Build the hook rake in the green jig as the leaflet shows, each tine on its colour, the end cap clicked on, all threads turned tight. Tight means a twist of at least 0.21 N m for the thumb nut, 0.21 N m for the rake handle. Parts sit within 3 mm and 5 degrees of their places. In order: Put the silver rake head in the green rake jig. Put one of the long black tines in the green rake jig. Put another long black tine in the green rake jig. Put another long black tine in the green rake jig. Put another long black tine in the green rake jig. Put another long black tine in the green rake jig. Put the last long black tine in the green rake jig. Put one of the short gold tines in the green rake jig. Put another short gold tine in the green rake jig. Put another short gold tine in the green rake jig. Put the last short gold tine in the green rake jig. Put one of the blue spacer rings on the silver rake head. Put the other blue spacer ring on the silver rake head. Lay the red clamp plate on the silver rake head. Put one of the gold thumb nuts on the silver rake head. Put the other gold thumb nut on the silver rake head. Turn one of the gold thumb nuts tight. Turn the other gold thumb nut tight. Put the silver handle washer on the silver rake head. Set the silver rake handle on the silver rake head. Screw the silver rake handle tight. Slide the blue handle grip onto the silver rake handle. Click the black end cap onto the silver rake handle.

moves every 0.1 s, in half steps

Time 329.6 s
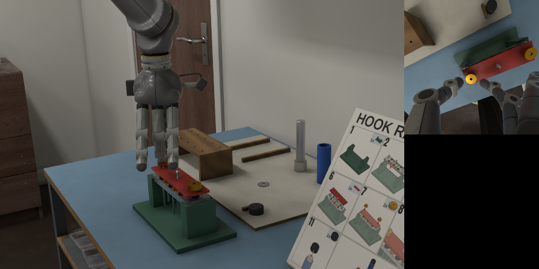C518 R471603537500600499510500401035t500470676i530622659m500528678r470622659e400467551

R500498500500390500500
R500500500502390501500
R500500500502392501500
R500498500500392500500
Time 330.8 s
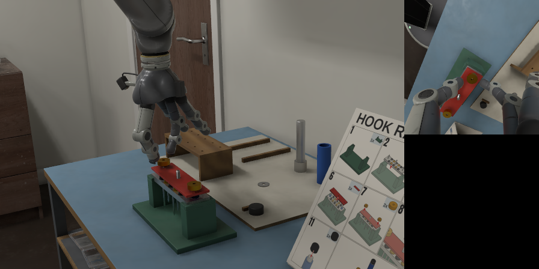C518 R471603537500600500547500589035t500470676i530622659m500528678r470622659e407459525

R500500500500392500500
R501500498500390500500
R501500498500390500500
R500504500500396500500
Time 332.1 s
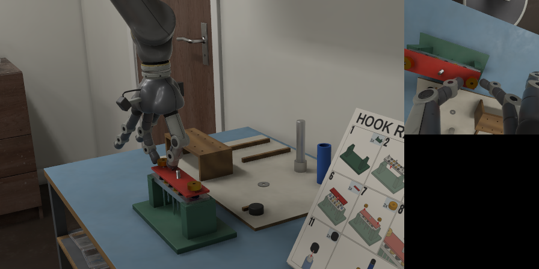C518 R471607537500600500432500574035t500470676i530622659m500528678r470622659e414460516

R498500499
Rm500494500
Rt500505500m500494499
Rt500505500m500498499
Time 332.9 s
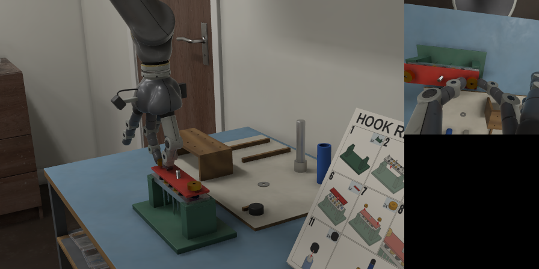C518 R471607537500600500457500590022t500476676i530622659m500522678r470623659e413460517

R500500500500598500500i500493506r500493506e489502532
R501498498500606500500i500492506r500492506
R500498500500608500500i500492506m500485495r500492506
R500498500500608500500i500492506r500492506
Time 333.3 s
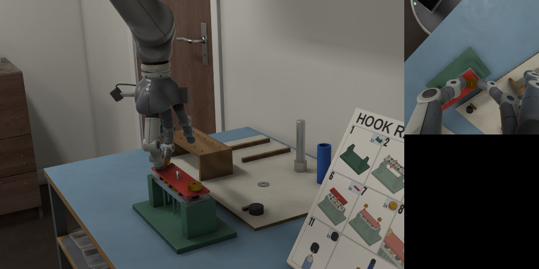C518 R471607537500600500536500593021t500476676i530613666m500521678r470613666e411461524

R500498500500606500500i500492505r500492505
R501500498500606500500i500492505r500492505
R500500497500608500500
R498498499500608500500t500509497i500493504r500493504e485506540
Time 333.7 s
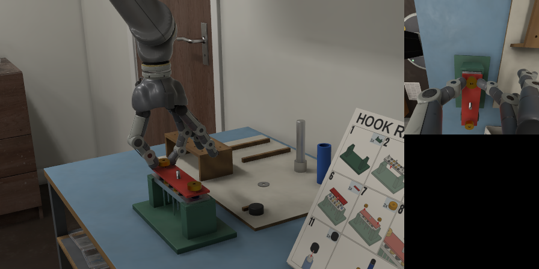C518 R471607537500600500593500536021t500477676i530605672m500521678r470605672e409462531

R498498499500606500500
R498500499500606500500
R497500497500608500500i500496502r500496502
R497498497499608502500
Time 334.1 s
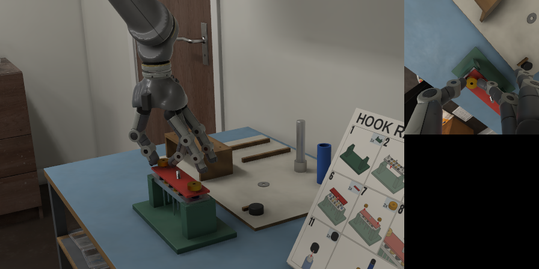C518 R471607537500600500589500455021t500477676i530599675m500521678r470599675e406464539

R497500497499606502500
R498500499500608500500
R498500499500608500500i500498500r500498501
R497500497499608502500e483526556
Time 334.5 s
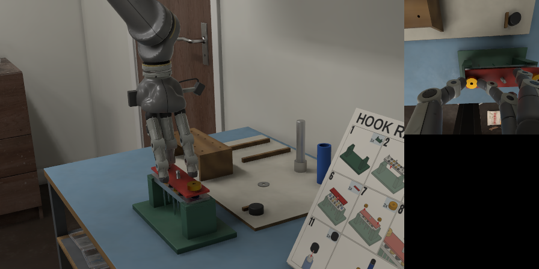C518 R472607537500600500537500407021t500477676i530597675m500521678r470598675e403468549

R496500499499608502500i500498501
R497500500498606499500
R497500500498606499500
R497500500500608500500
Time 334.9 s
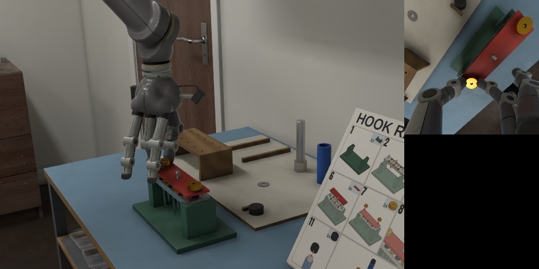C518 R471607537500600500456500410021t500477676i530596676m500521678r470597676e399475562

R497500500500608500500
R497500497499606502500
R498500499499604502500
R498500499500596500500
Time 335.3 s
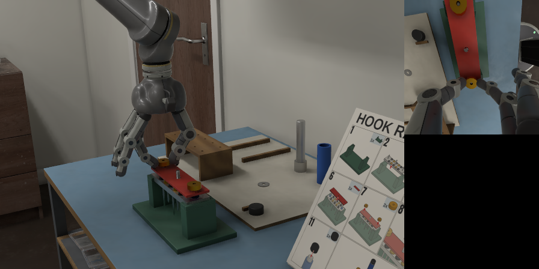C518 R471607537499600500402499481021t500476676i530595676m500521678r470597676e396486574

R497498500500580500500
R498498499500556500500
R500498500500534500500
R500498500500516500500
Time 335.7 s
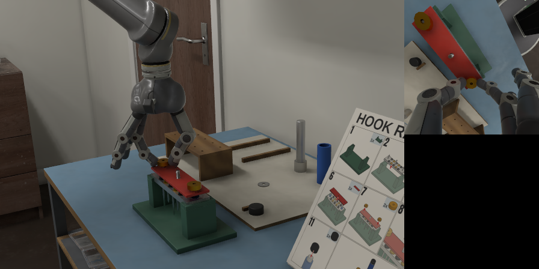C518 R471607537500600500402500518021t500476676i530595676m500520678r470597676e394493579

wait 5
R498496499
hold
hold
hold
Rt500505499m500493498
Rt500499500m500499500
R500498500t500498500m500501500
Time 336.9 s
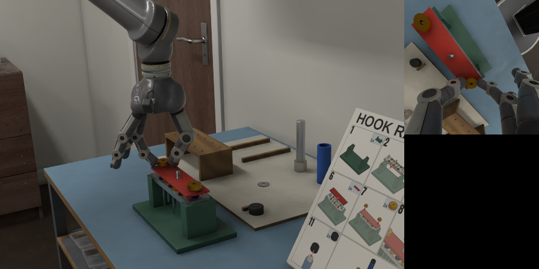C518 R471607537500600500402500519024t500474676i530595676m500522679r470597676e394493580

Rt500497500m500503500
Rt500497499m500504499
Rt500495500i500508496m500506500r500508496
Rt500497500i500517490m500505500r500516491
Ri500521487m500503500r500521487
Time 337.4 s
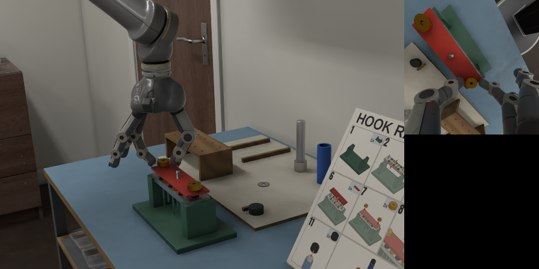C518 R471607537500600500402500519033t500471676i530602673m500527678r470603673e394493580

Ri500519487r500518487
Ri500514490r500513490
Ri500508493r500505496
R500498500i500505496r500505496
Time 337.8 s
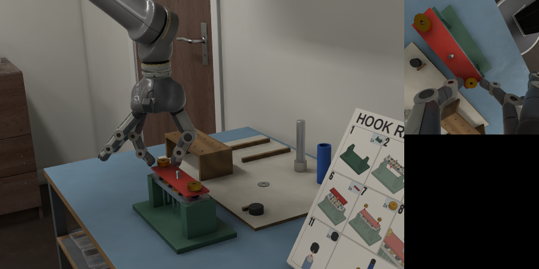C518 R471607537500600500402500519034t500470676i530622660m500528678r470620661e394493580

R500494500r500505496
R500486500
R500482500500488500500
R500480500500466500500
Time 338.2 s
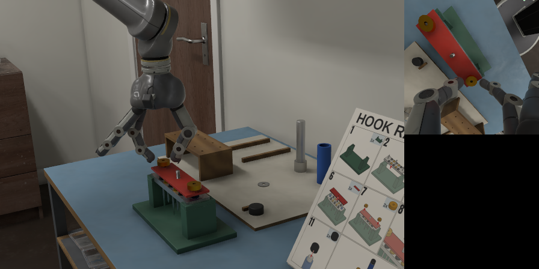C518 R471604537500600500401500516034t500470676i530625657m500528678r470624657e393491579

R500486500500438500500
R498494499500410500500
R500498500500392500500
R501500498500388500500
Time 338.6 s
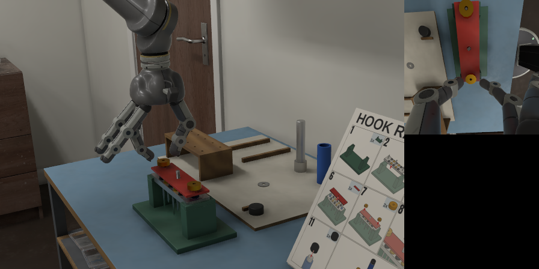C518 R471602537500600500412500453034t500470676i530624657m500528678r470625657e394480569

R500500500500388500500
R500498500500390500500
R500498500500390500500
R500500500500390500500
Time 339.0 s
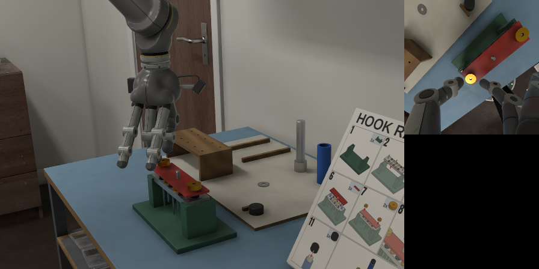C518 R471602537500600500478500402034t500470676i530624657m500528678r470625657e398470556

R500500500502390501500
R500498500502390501500
R500498500500390500500
R500500500500390500500
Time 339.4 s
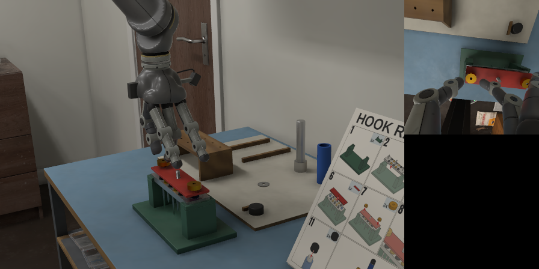C518 R471602537500600500560500420034t500470676i530624657m500528678r470625657e401464544

R500500500500390500500
R500500500500390500500
R500498500500390500500
R500498500502390501500
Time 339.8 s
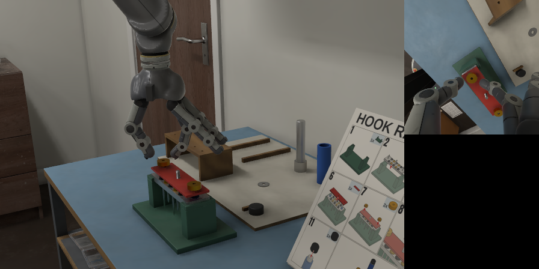C518 R471603537500600499599500483034t500470676i530624657m500528678r470625657e404461534

R500500500502390501500e511494470
R500500500500390500500
R497500500500390500500
R498500499500390500500
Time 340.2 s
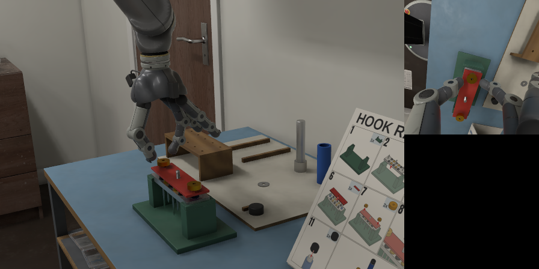C518 R471602537500600500577500564034t500470676i530624657m500528678r470625657e406459528

R501500498500388500500
R501500498500388500500
R500500500500390500500
R500502500500390500500
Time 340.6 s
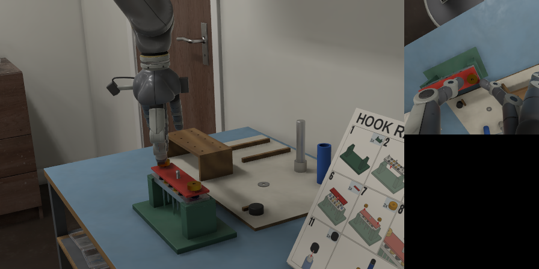C518 R471602537500600500490500600034t500470676i530624657m500528678r470625657e408459521

R500508500500404500500
R500516500500426500500
R500520500500454500500
R500518500500482500500
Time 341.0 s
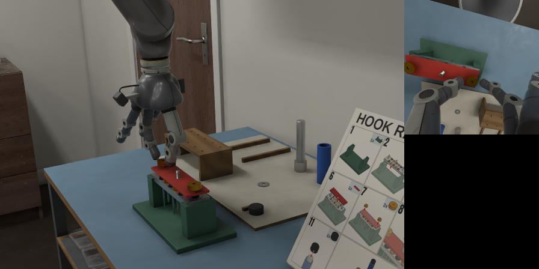C518 R471605537500600500437500578034t500470676i530624657m500528678r470625657e412460517

R500512500
hold
hold
hold
Rt500505500m500495500
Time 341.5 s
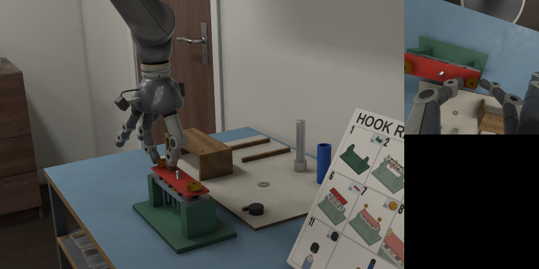C518 R471607537500600500436500577034t500470676i530624657m500528678r470625657e413460517

R499500502
Rt500505500m500495500
Rt500505500m500495500
Rt500505500m500495500
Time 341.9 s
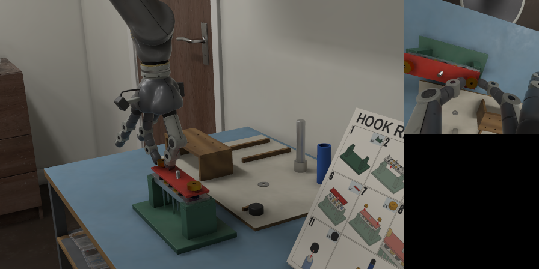C518 R471607537500600500436500577024t500475676i530624657m500523678r470625657e413460517

R498500499500506500500t500501500m500499500
R498500499500526500500t500503499i500499501m500494498r500498501
R500500500499552502500t500507497i500496504m500489495r500494505e493502521
R500500500499578502500t500510496i500491507m500485494r500493506
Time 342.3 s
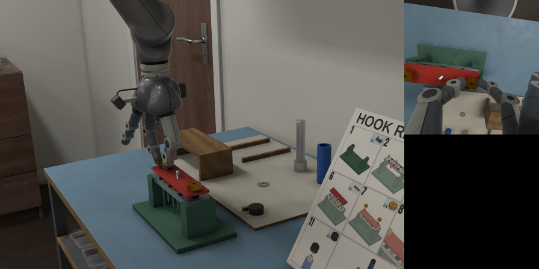C518 R471607537500600500454500589022t500476676i530623658m500522678r470622659e412460519

R500500500500598500500i500491507r500492506
R501498498501606498500i500492506m500485495r500492506
R501498498500608500500t500509497i500492506r500492506
R500498500500608500500i500492505r500492505e488504537
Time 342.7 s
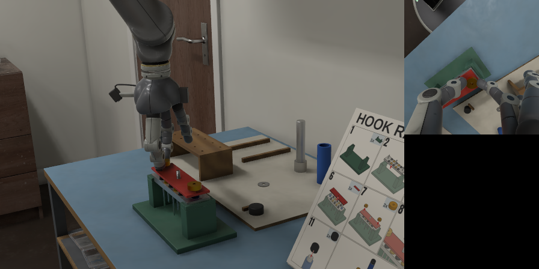C518 R471607537500600500531500595021t500477675i530613666m500521678r470613666e410461525

R500498500500608500500i500492505r500492505
R498498499500606500500i500492505r500492505
R500500497500606500500i500492505r500492505
R500500497498608499500i500493504r500492505
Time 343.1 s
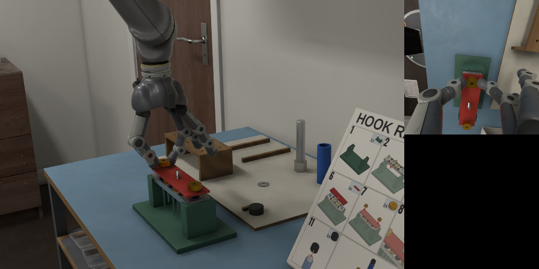C518 R471607537500600500591500541021t500477675i530603673m500522678r470604672e408462533

R500498497497608500500
R500498497499606502500
R498500496500608500500i500498501r500498501e487514544
R497500497500608500500
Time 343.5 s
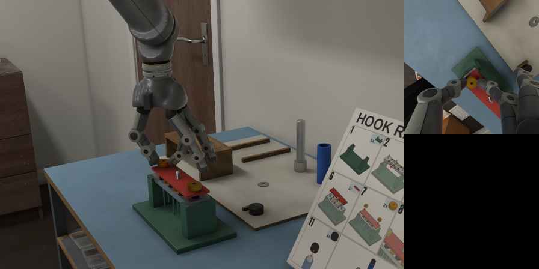C518 R471607537500600500592500460021t500477675i530599675m500521678r470598675e405465542

R497500497500608500500
R497500497500606500500
R497500497500606500500
R497500497499608502500e481530557
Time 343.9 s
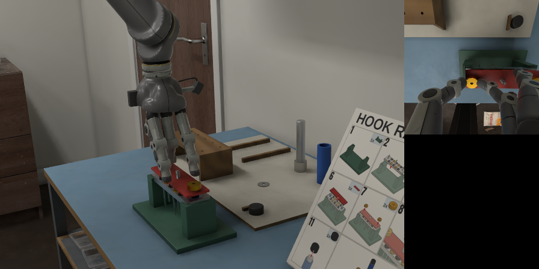C518 R471607537500600500532500405021t500477675i530598675m500521678r470598676e402469552

R496500499499608502500
R496502499497606500500
R496502499500608500500
R496500499500608500500
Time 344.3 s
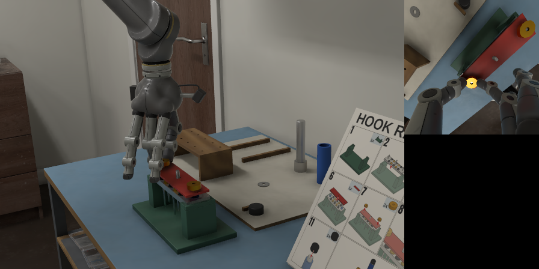C518 R471607537500600500451500413021t500477675i530598675m500521678r470598676e398477564

R496500499499608502500
R496500499499606502500
R497500500499604502500
R497500500500588500500
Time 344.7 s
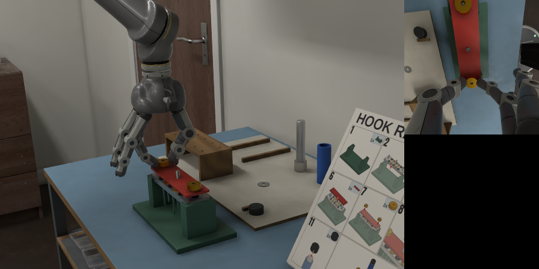C518 R471607537500600500406500467021t500477676i530598675m500521678r470598676e395489576

R497500500500564500500
R497500500500536500500
hold
hold
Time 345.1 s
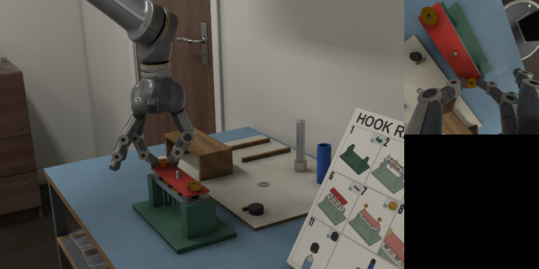C518 R471607537500600500400500508021t500477676i530598675m500521678r470598676e394494580

Rt500507498i500499500m500489496
Rt500502499m500496499
Rt500499500i500501500m500501500
Rt500498500i500501500m500502500
Rt500497500m500503500
Rt500496500m500504500
Rt500495500i500513492m500505500r500513492
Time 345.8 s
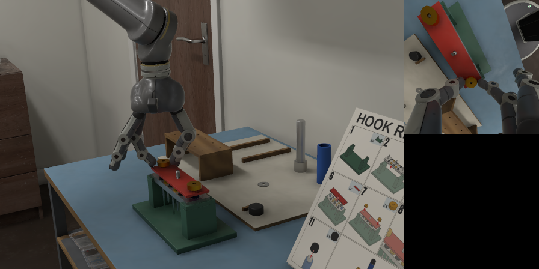C518 R471607537500600500400500508029t500472676i530598675m500524678r470598676e394494580

Rt500497500i500515491r500516490
Ri500516490m500503500r500516490
Ri500514490r500516489
Ri500511491r500512491
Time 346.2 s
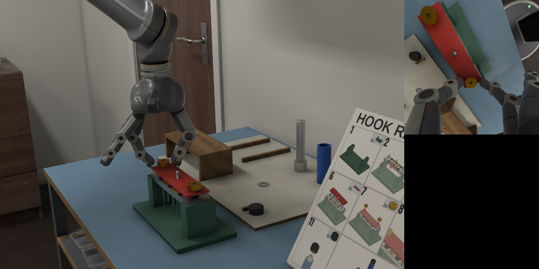C518 R471607537500600500400500508035t500470676i530617663m500528678r470619662e394494580

Ri500508493r500509493
R501496498i500505495
R500490500
R500484500500496500500i500502498
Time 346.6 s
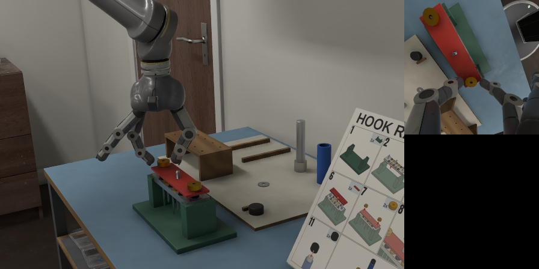C518 R471605537500600500400500507035t500470676i530624658m500528678r470624658e393493580

R498480499500476500500r500501499
R500482500500452500500
R500490500502424501500
R501496498499400502500
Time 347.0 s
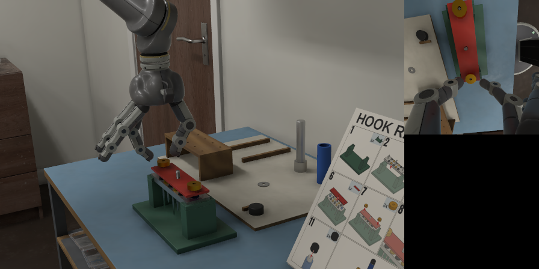C518 R471603537500600500408500462035t500470676i530624657m500528678r470625657e393485574

R501498498500390500500
R499500502500388500500
R500500500500390500500
R500498500500390500500
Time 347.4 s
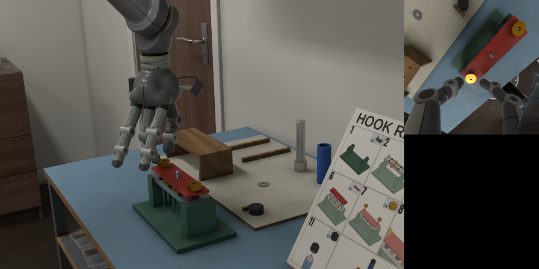C518 R471603537500600500469500405035t500470676i530624657m500528678r470625657e396474562

R500498500500390500500
R500498500500390500500
R500500500502390501500
R500500500502388501500
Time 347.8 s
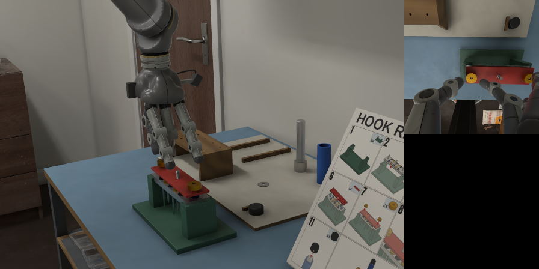C518 R471603537499600500552500415035t500470676i530624657m500528678r470625657e400466549

R500498500500390500500
R498498499500390500500
R500500500500390500500
R501500498500390500500e512490466
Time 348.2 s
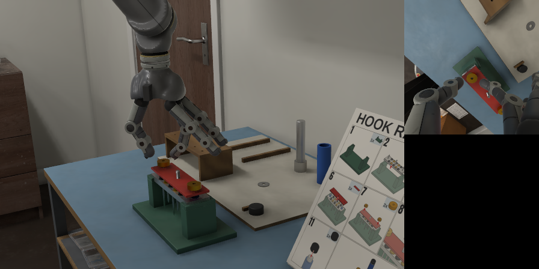C518 R471602537500600499599500485035t500470676i530624657m500528678r470625657e403462538

R500500500502390501500
R499500502502390501500
R501500498500390500500
R498500499500390500500
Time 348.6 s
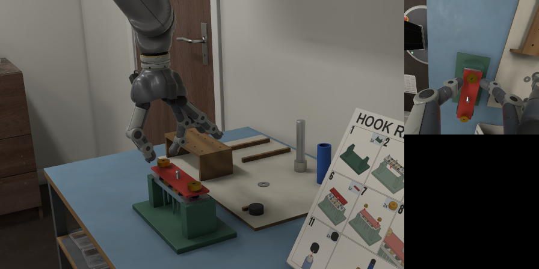C518 R471602537500600500576500565035t500470676i530624657m500528678r470625657e405460530

R500498500500390500500
R500498500500390500500
R500500500500390500500
R500500500500390500500e509498476
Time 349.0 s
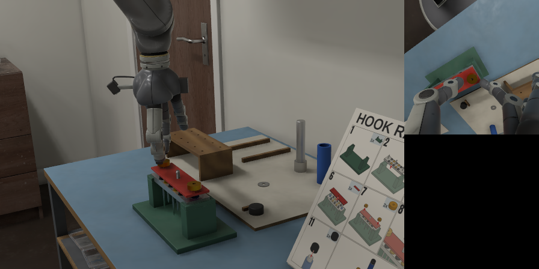C518 R471602537500600500500500600035t500470676i530624657m500528678r470625657e407459523

R500502500502390501500
R500506500502394501500
R501512498500414500500
R500518500500440500500
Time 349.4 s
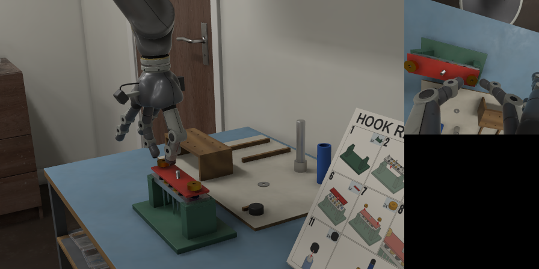C518 R471604537500600500433500575035t500470676i530624657m500528678r470625657e410459518

R499518502500468500500
R500514500
R500508497
hold
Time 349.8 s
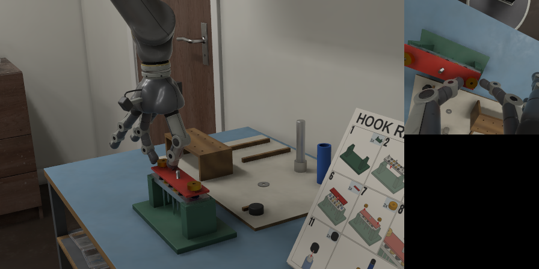C518 R471607537500600500427500569035t500470676i530624657m500528678r470625657e413460518

R500500500
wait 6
R500502500t500506500m500495500
hold
R500500500m500495500
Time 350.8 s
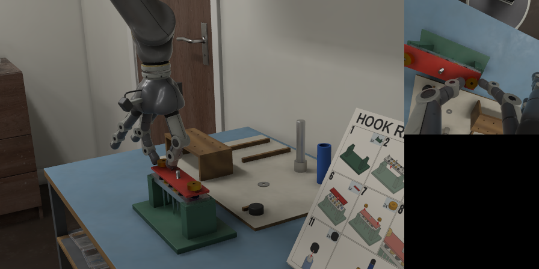C518 R471607537500600500427500569029t500473676i530624657m500525678r470625657e413460518

Rt500505500m500495500
R500500500500502500500t500505500m500495500
R500500500500506500500t500501500m500498500
R500500500500526500500t500504499i500499501m500494498r500498501
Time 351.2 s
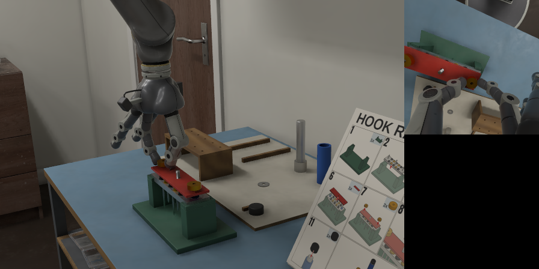C518 R471607537500600500429500570023t500476676i530624657m500523679r470625657e413460518

R500500500500550500500t500507497i500495504m500488495r500495505
R499500502500578500500t500510496i500493506m500484494r500493506
R500500500500598500500i500492506r500492506e488502534
R500500500500606500500t500510497i500492506r500492506
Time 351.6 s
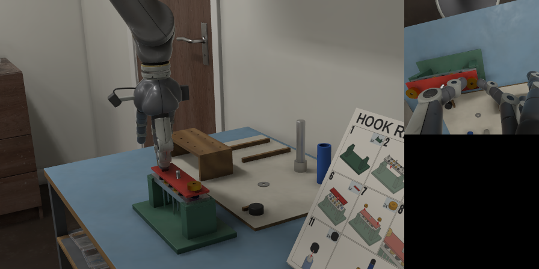C518 R471607537500600500487500599021t500477676i530617663m500521678r470616664e411461523

R500498500500608500500t500510497i500492506m500484495r500492506
R501498498500608500500i500492505r500492505
R501500498500608500500i500492505m500484494r500492505
R500500500500606500500i500492505r500492505
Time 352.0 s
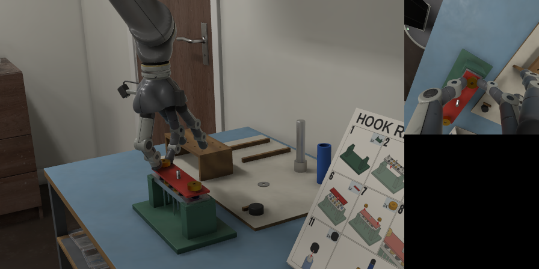C518 R471607537500600500566500576021t500478676i530608669m500522678r470607670e409461529

R500500500499606502500i500492505r500492505
R498500499499608502500i500492504r500492505e486510543
R500500497498608499500i500492504r500493503
R500498497498606499500i500493504r500496502
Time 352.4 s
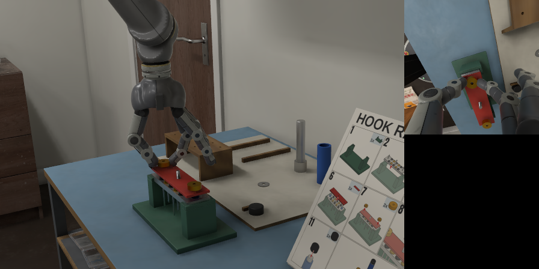C518 R471607537500600500599500512021t500478676i530599674m500522678r470599675e406464538

R500500497500606500500
R500500497500608500500r500497501
R497500497500608500500e485520550
R497500497500606500500
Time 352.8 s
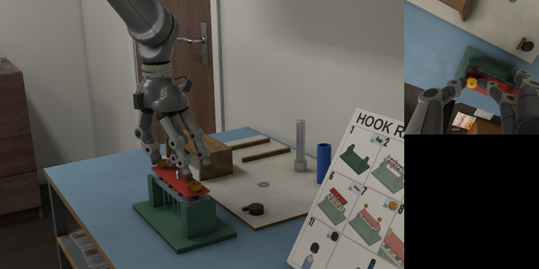C518 R471607537500600500569500427021t500478676i530595676m500521678r470595676e403467548

R497500497499606502500
R497500497499608502500
R497500497500608500500
R496500499500608500500
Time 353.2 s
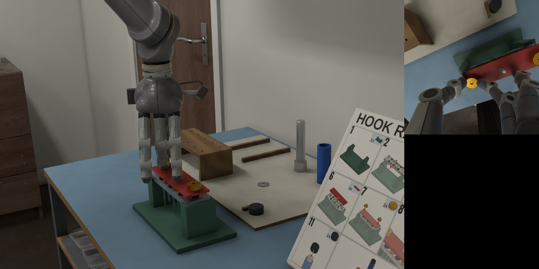C518 R471607537500600500503500400021t500478676i530595676m500521678r470594676e400473559

R496500499499608502500
R497502500499606502500
R501500496498608499500e483556561
R506500489498610499500
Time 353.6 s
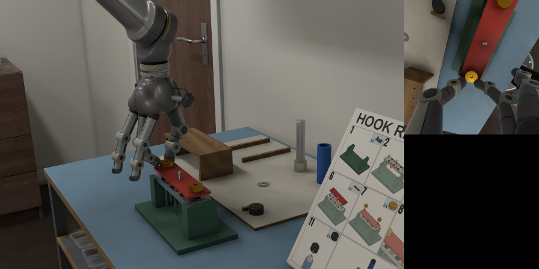C518 R470607539500600501422500438013t500477676i530595676m500513675r470594676e396483572

R506500487497608500500t500512496m500490497
R503502490497594500500t500510497
R499504492497554500500m500497500
R496504489t500504499i500502499m500503502r500502499
